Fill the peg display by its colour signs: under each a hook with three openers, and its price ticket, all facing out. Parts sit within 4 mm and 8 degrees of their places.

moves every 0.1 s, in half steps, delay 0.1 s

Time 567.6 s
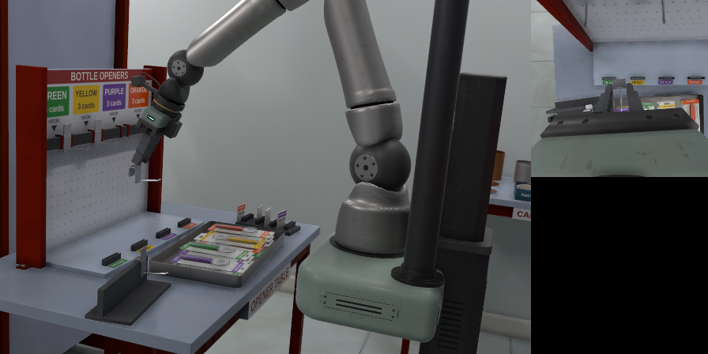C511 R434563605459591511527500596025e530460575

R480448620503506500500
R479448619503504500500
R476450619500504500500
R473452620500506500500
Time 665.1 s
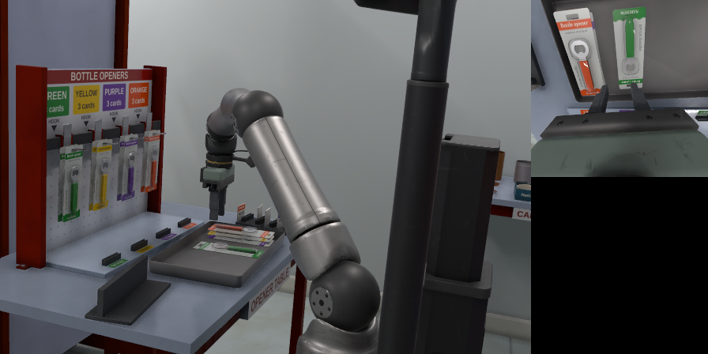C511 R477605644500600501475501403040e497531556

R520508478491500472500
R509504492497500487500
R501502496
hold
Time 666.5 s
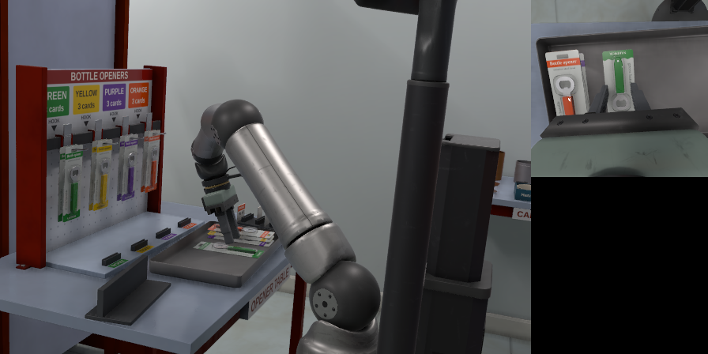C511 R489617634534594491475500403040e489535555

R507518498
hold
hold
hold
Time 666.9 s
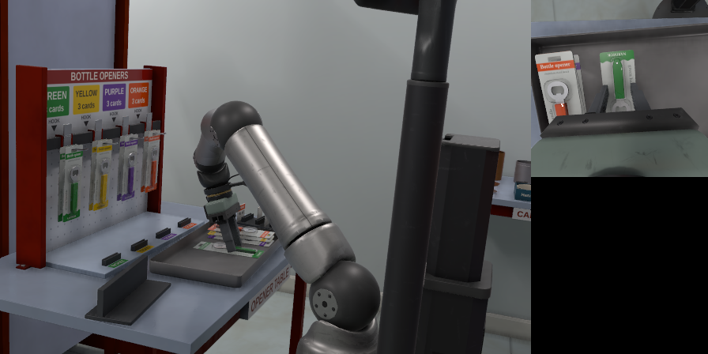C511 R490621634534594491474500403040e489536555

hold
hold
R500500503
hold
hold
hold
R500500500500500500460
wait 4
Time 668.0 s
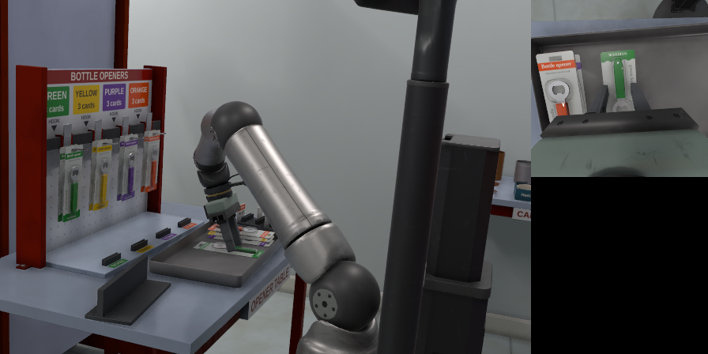C511 R490621634534594491474500403040e489536556

hold
hold
hold
R500496500
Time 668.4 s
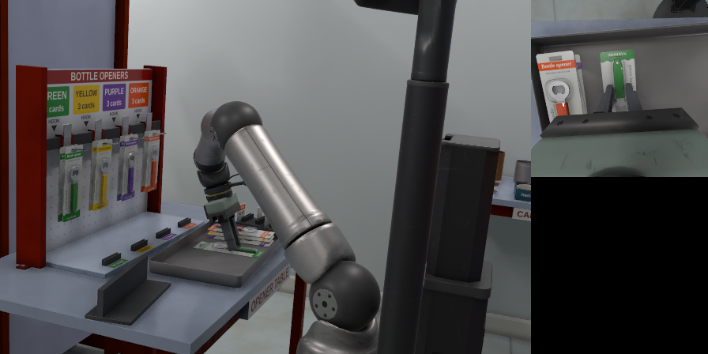C511 R490621634534594491474500403023e489536556

R500488500
R500468500
R498442499
R489424494502500507500
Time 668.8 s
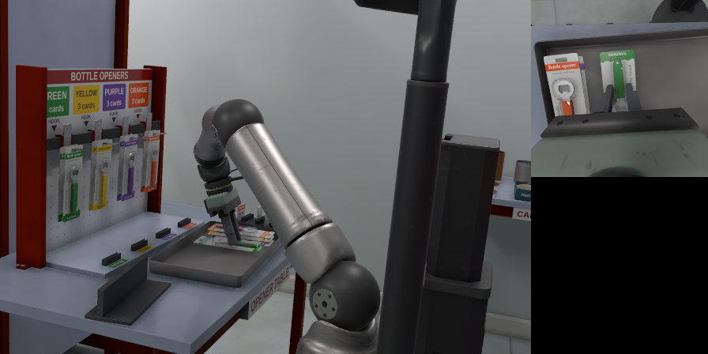C511 R490616634534594491474500403023e489535555

R473414486505500517500
R449426471509502530500
R414450457514502550500
R390466445518502563500
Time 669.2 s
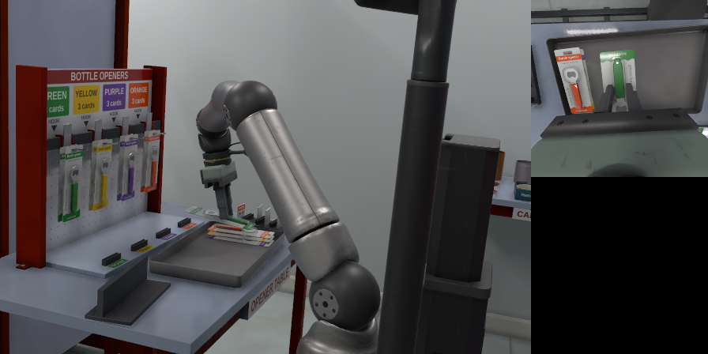C511 R481599629516599496474501404023e495526548

R380472439522504569500
R374476437524504573500
R372474436522502574500
R386472441520502568500
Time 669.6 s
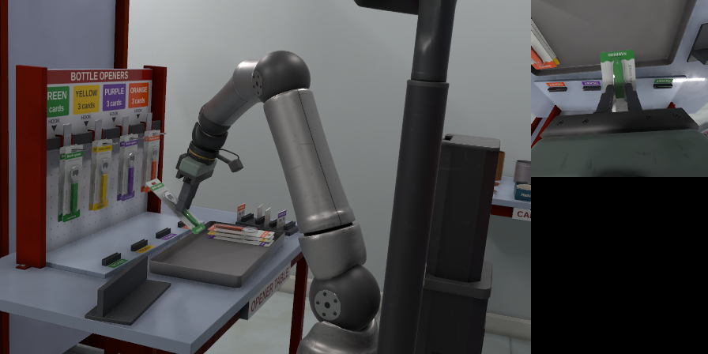C511 R454593616464592513471502404023e508511532

R408476452518502558500
R421478457515502551500
R428480462513502544500
R430480466511502540500
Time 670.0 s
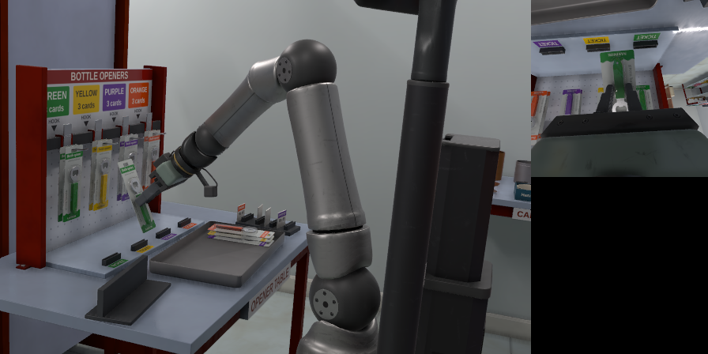C511 R434587605430567524469501405023e518506524

R430482469511502537500
R430482472511502537500
R431482478511502534500
R434484486510502529500
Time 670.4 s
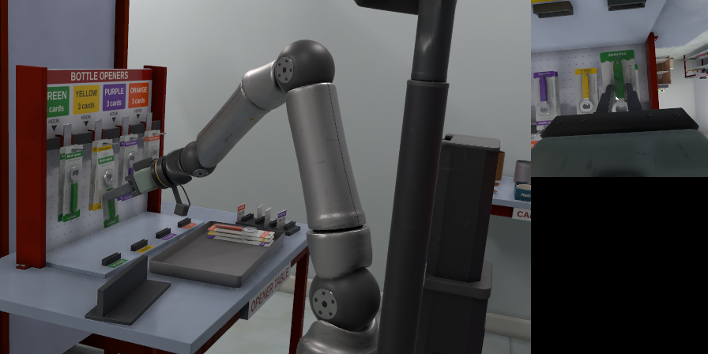C511 R418584598415543530467500405023e517506524

R454488494506502518500
R477494500504500508500
hold
R499500502
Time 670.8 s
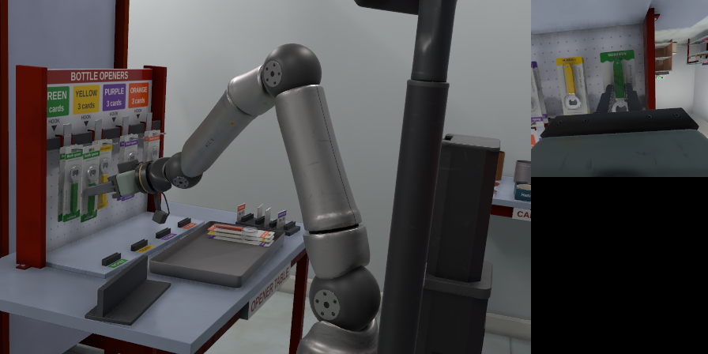C511 R410582597411532532467501406023e512508526

R499500502
hold
hold
hold
R497500500497500500500
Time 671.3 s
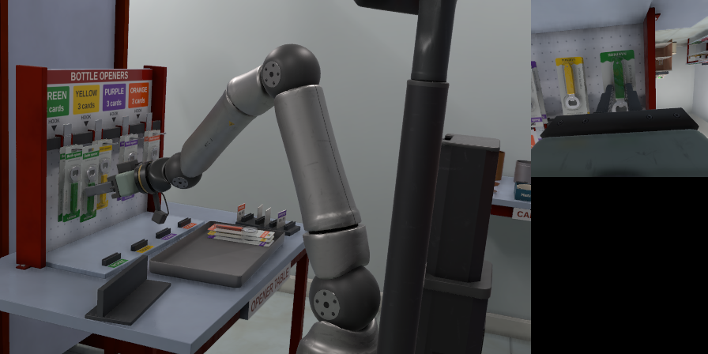C511 R410582597411532532467501406023e511508526

R494500501497502500500
R490500502
R486500504
R484502507
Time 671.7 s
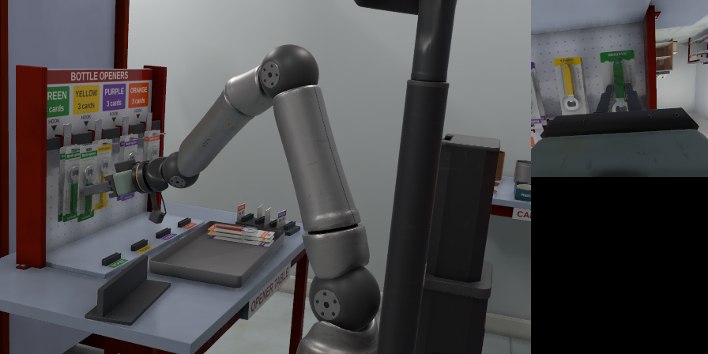C511 R408582598411532532466499406023e511508526

R482504506
R482506506
R482504506
R486500504
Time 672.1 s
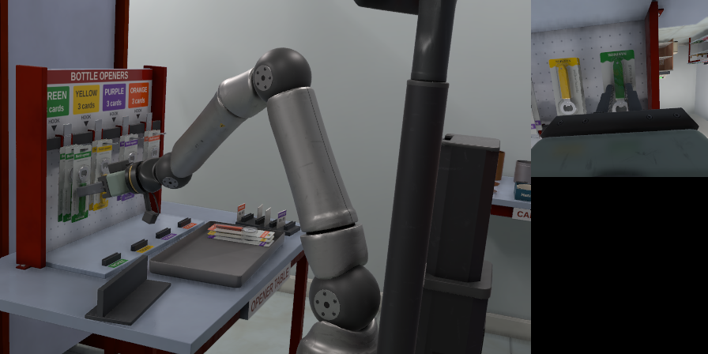C511 R404583599411532532466500406023e508510528

R490502502
hold
hold
hold
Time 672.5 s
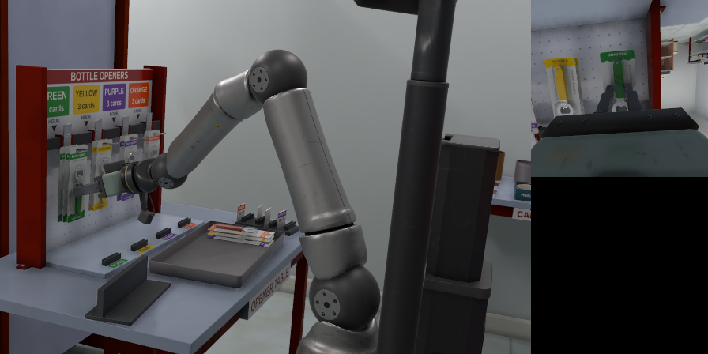C511 R403583600411532532466499406023e506511529

R500500500500500500518
hold
hold
hold
R504500498
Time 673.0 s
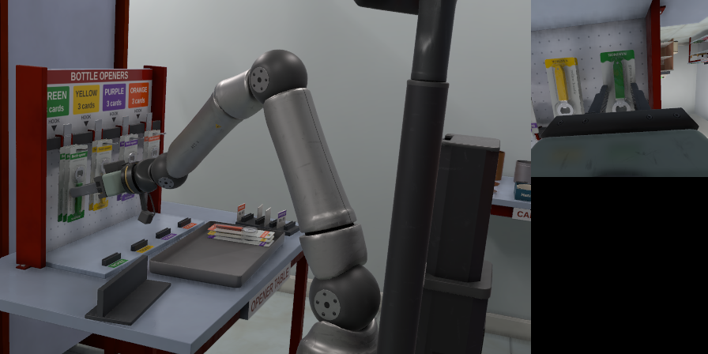C511 R403583600411532532466499406041e506511529

R511500496
R529500490
R552500483
R564500485505494497500
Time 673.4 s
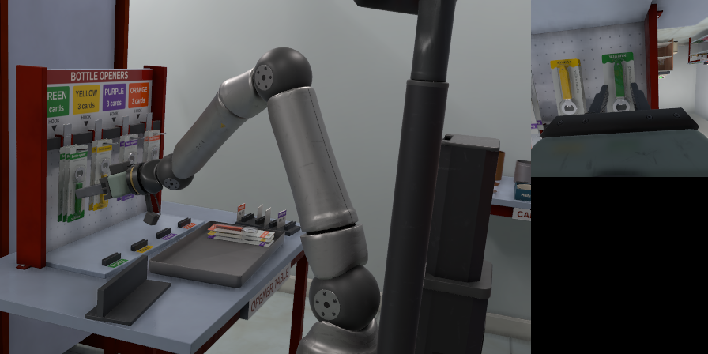C511 R407583598411532532466499406041e508510528

R562504496514484496500
R560508518529470493500
R562510537547452486500
R568516552559438481500
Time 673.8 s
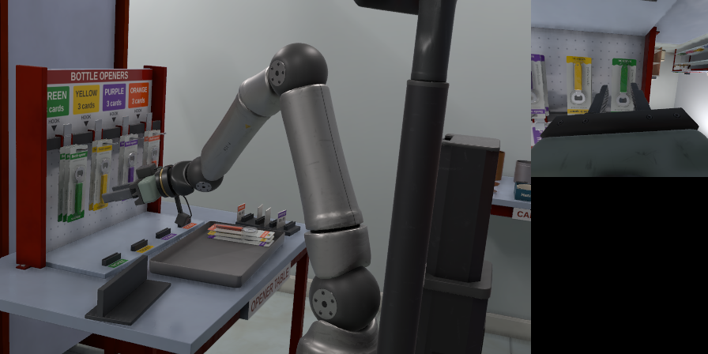C511 R421584599408532522483517403041e515507527

R579522561567430477500
R585524563570428477500
R588524563572426478500
R587526565572426478500
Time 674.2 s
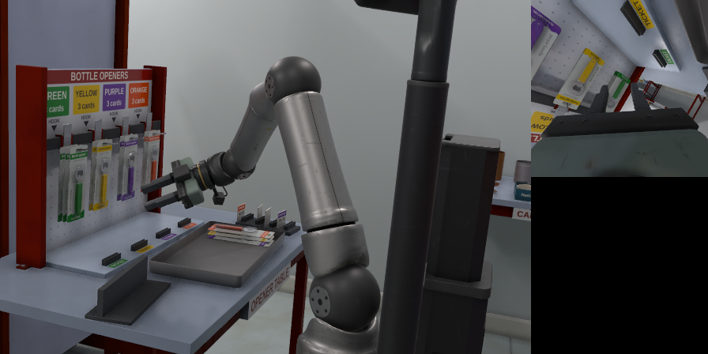C511 R439588612411544492536561430041e513513541

R587526567569428478500
R588526569570426477500
R590526573572426478500
R589526574570428480500
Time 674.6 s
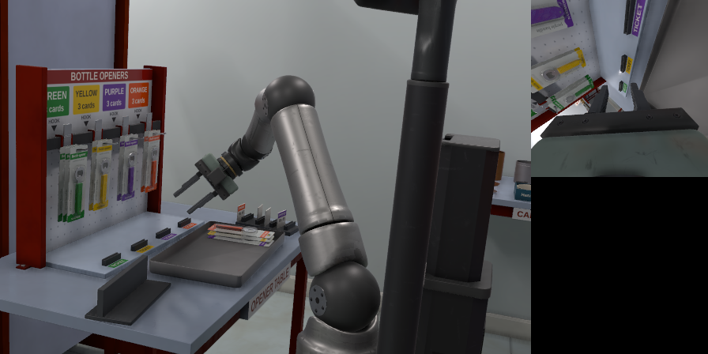C511 R459594628430568477569572501041e513522556

R589526574570428480500
R589522577572428478500
R587520580572428478500
R581520575568432480500
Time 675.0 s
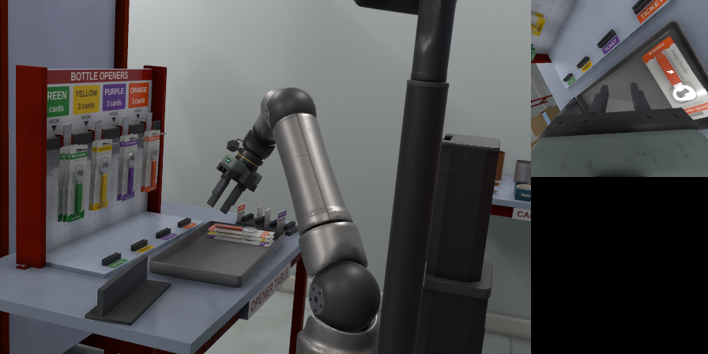C511 R479599645454588487558541570041e514528564

R570516566558442482500
R550510550544458487500
R524504527526476493500
R510502510511490496500
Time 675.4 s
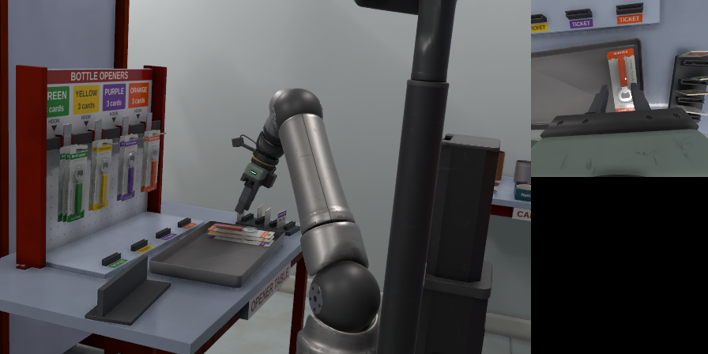C511 R492602658466594506527503596041e518528565

hold
hold
R500500500502500501500
R500500500
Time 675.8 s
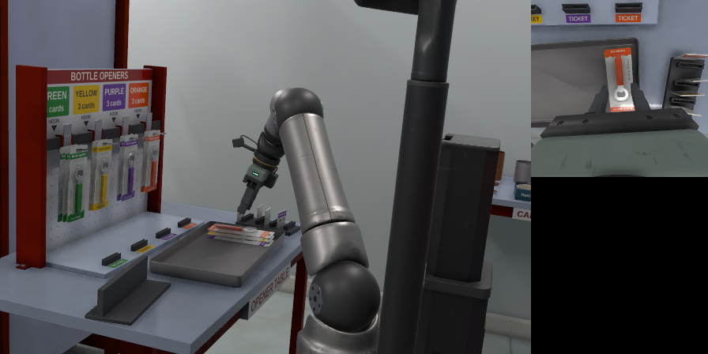C511 R493602658467594508525500597041e518528565

hold
hold
hold
R497504500
R496510502
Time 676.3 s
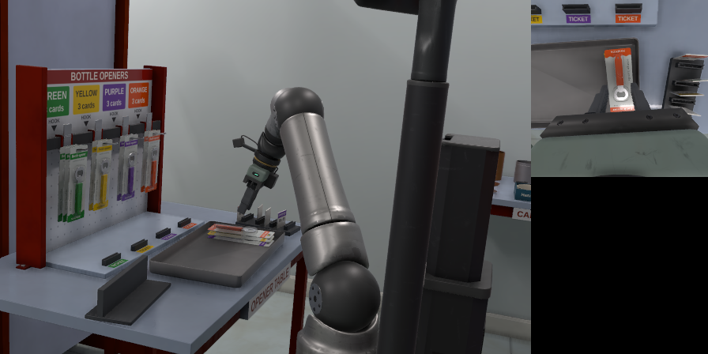C511 R493602658467594509525500597041e518528565

R490526502
R486540504
R483548505
R483546505
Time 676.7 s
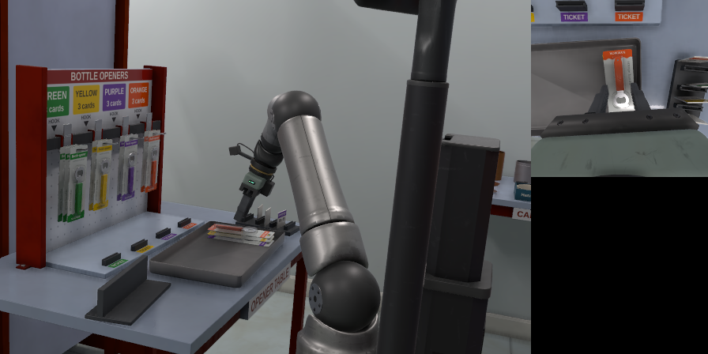C511 R490609659467594509524500597041e517530566

R489530504
R494516501
hold
hold
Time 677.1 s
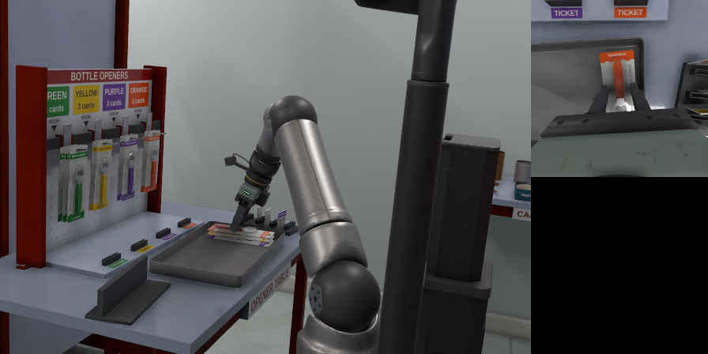C511 R488615659467594509525500597041e516532569

hold
R502500501500500500460
hold
R500500500
hold
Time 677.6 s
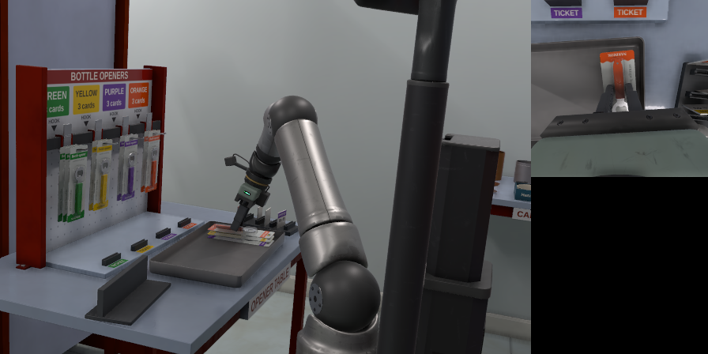C511 R488615660467594509525500597022e516532569

R500498500
R500492500
R500480500
R497454500497506500500
R493432502490514502500
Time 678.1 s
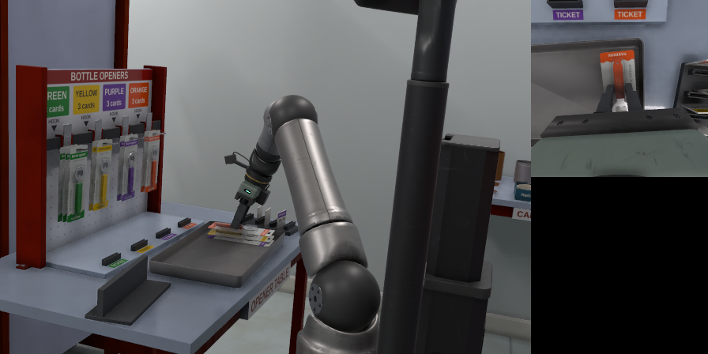C511 R488613660467594509525500597022e516532568

R482432506481534508500
R473444511469554513500
R460462514460572521500
R455476518453582526500
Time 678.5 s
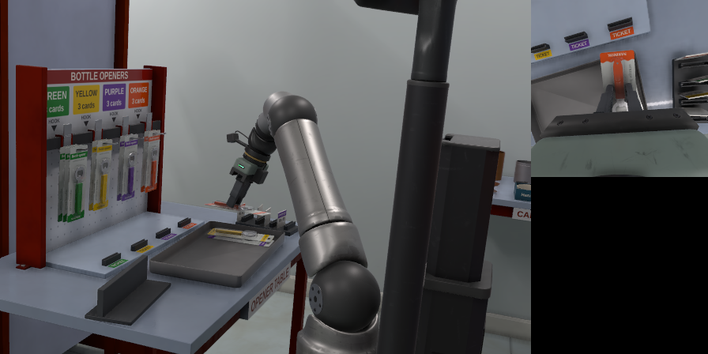C511 R485599661463593504548515587022e515533569

R452482518450584534500
R448482520449584538500
R450480521446580541500
R448480523444576544500e505510509
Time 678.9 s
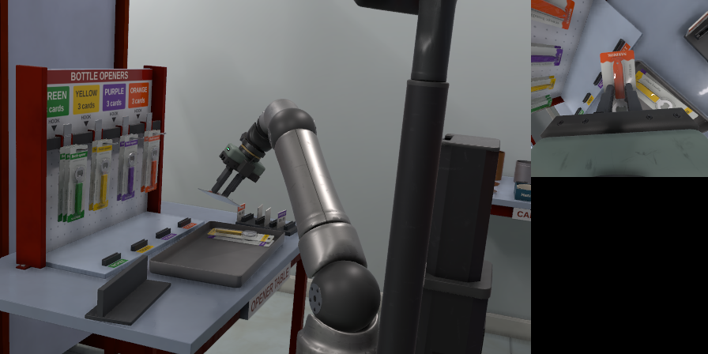C511 R474594665443582500578554531022e517539575

R451478522442572546500e503504503
R451478522440568546500
R453478524436566548500
R453478524431562547500
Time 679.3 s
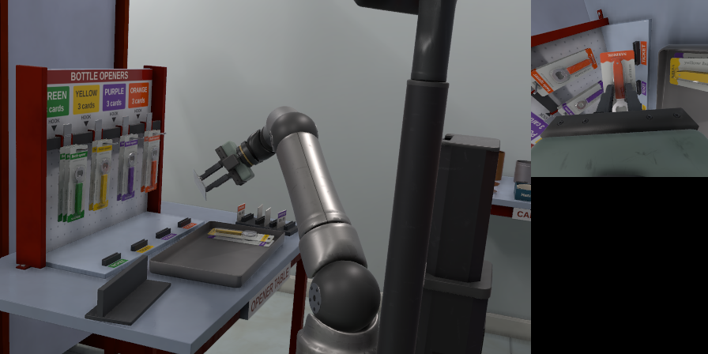C511 R463589670420559507552576461022e518541577

R454478525428560545500
R456482526423556541500
R450482527423552538500
R447486527427548534500
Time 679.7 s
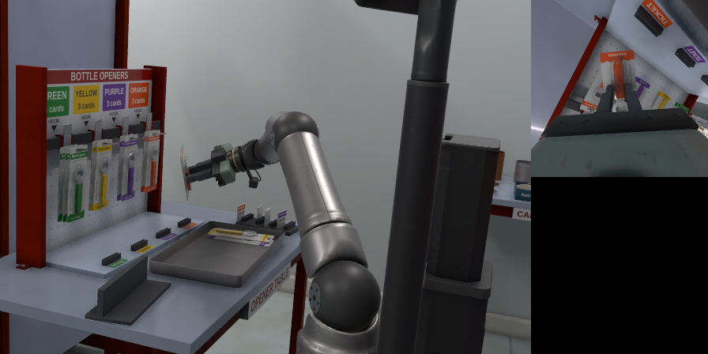C511 R453585675409537521499547412022e518541576

R450488524443536523500
R458492520462524513500
R472496513481512505500
R486498504
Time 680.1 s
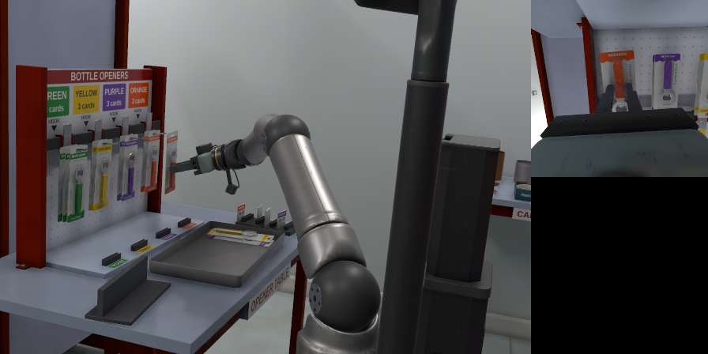C511 R443582680410531530470506405022e513543576

hold
hold
R500500500
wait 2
R497498500
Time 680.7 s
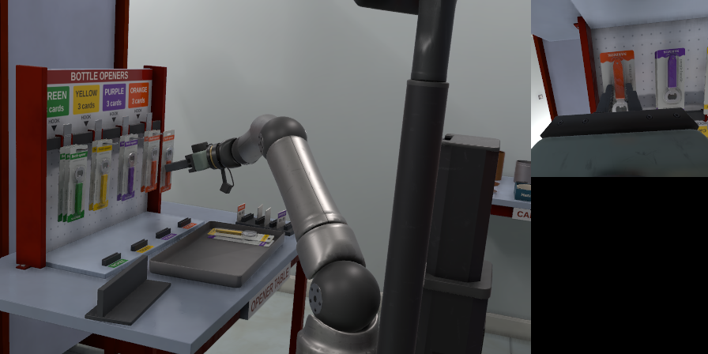C511 R440582681411532532467500406022e512544577

R494498501499500502500
R489498504
R485500506
R482502506
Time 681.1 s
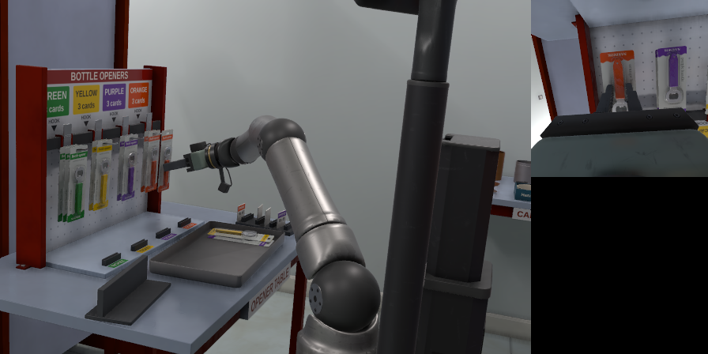C511 R438582682411532532467500406022e512545577

R482504506
R484504507
R485504506
R486502504
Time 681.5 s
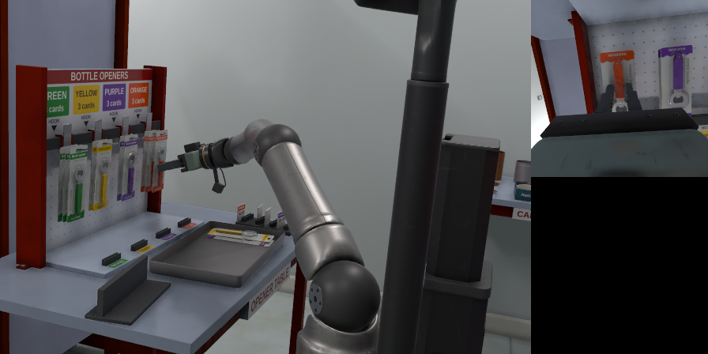C511 R434583683411532532467500406022e510548579

R490502502
R496502502
hold
hold
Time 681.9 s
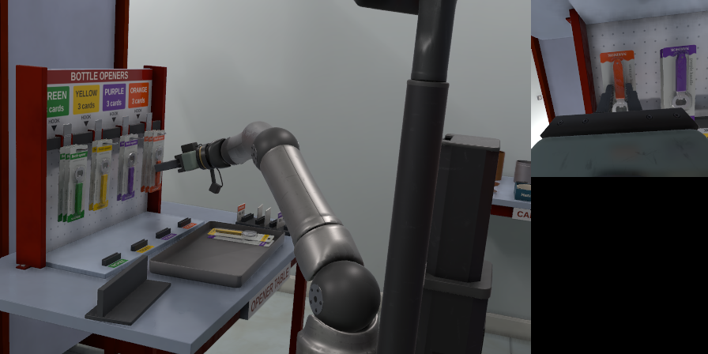C511 R433583684411532532467500406022e509550579

hold
R500498500500500500518
hold
hold
hold
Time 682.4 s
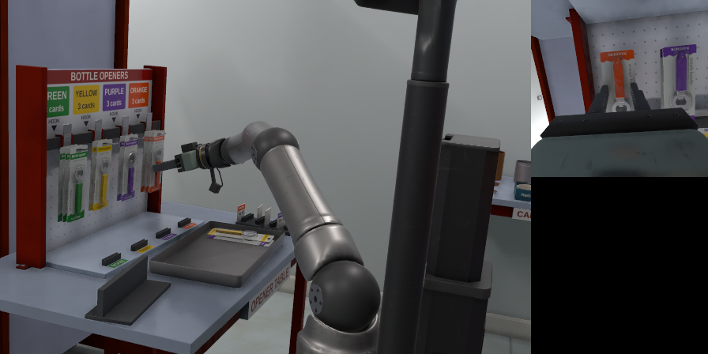C511 R433583684411532532467500406040e509550579

R504500498
R512500494
R530500488
R552502483
R562502478508496496500e522460482
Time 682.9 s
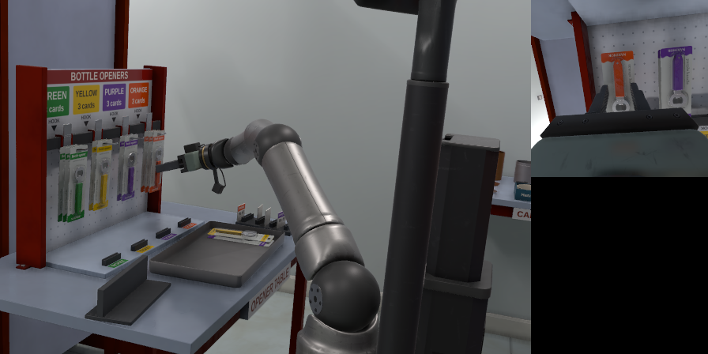C511 R436583683411532532467500406040e510547578

R556504478519488492500
R546508478537476486500
R545516480559464478500
R543520475572454468500
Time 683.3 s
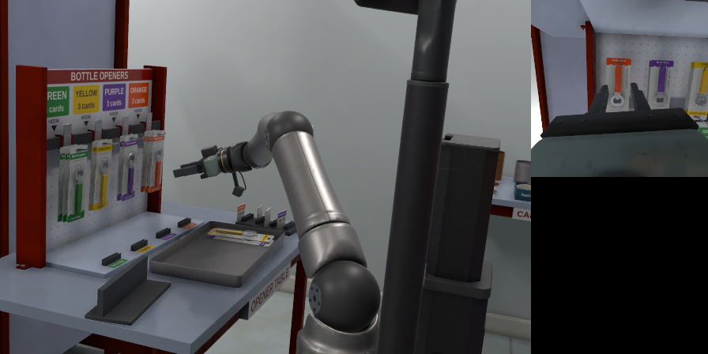C511 R448584678410532528476517404040e516540575

R546524475577446462500
R548524475578442457500
R550528473573440454500
R551528475569438453500
